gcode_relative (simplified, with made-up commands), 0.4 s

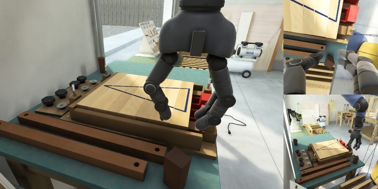R 492 52 133, 0 0 -100, -94 -35 0, 44, tips 0 -34 177, 15 33 178, -15 32 178. Base. Camera 416 316 310, 49 -74 -46, -83 -55 1

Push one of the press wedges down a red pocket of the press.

G91 G1 X-11.3 Y38.8 Z0.9 A-0.4 B-0.3 C38.4 S43.8
